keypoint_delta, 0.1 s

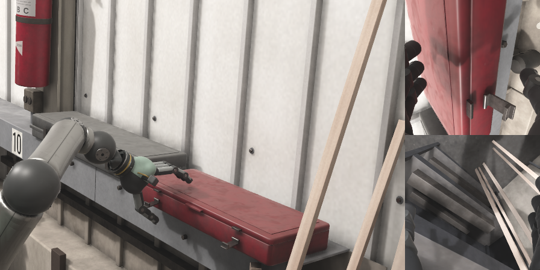R -232 602 660, 0 100 0, 11 0 99, 126, tips 0 -75 145, 23 74 147, 0 74 147, -23 74 147. L -54 489 1491, 68 60 42, -51 80 -32, 108, tips 0 64 145, 23 -62 147, 0 -62 147, -23 -62 147. Camera 2039, 1 21 98, 100 -7 0

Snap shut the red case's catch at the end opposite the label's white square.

R499500500501500500501500500 L486504520496503500500496504t500501500i500499500m500499500r500499500
